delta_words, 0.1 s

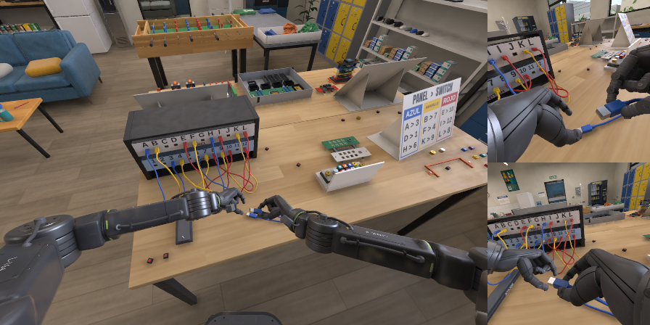R 54 554 291, -75 66 9, 12 -1 99, 4, tips 13 26 104, 14 48 105, 5 38 52, -9 35 47, -18 35 42. L -6 594 328, 51 85 -10, -18 0 -98, 17, tips 12 -19 105, 13 -60 106, 6 -37 62, -9 -34 55, -18 -33 50. Base. Head 0 48. Camera 690, 0 75 67, 100 0 0

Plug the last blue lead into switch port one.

R right 0 close 4t501510497i501489496m500500500r500499501l500500500 L left 7 down 31 away 14 cw 2t500500500i500500500m500500500r500500499l501500500
